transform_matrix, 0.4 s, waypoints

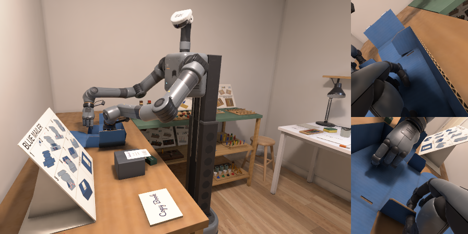R 595 -193 44, 6 0 -100, 10 100 0, 0, tips 17 37 107, 24 51 110, 6 45 64, -13 42 57. L 477 -55 2, 0 -1 -100, -12 99 -1, 29, tips 17 -15 108, 27 -77 109, 6 -44 75, -13 -40 66. Base. Camera 551 1111 452, -37 -89 -25, -93 37 4
right matrix: -0.993 0.099 0.060 0.595 0.099 0.995 -0.003 -0.193 -0.060 0.003 -0.998 0.044; gripper: 0.000; thumb: 0.017 0.037 0.107; index: 0.024 0.051 0.110; middle: 0.006 0.045 0.064; ring: -0.013 0.042 0.057
left matrix: -0.993 -0.121 0.001 0.477 -0.121 0.993 -0.008 -0.055 0.000 -0.008 -1.000 0.002; gripper: 0.029; thumb: 0.017 -0.015 0.108; index: 0.027 -0.077 0.109; middle: 0.006 -0.044 0.075; ring: -0.013 -0.040 0.066
base: 0.000 0.000 0.000

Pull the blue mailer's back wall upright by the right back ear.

right matrix: -0.982 0.096 0.166 0.578 0.096 0.995 -0.009 -0.196 -0.166 0.007 -0.986 0.054; thumb: 0.020 0.052 0.099; index: 0.023 0.036 0.097; ring: -0.013 0.041 0.058
left matrix: -0.991 -0.135 -0.004 0.476 -0.135 0.991 -0.001 -0.051 0.004 0.000 -1.000 -0.016; gripper: 0.035; thumb: 0.017 -0.014 0.108; index: 0.028 -0.086 0.113
base: 0.000 0.000 -0.001
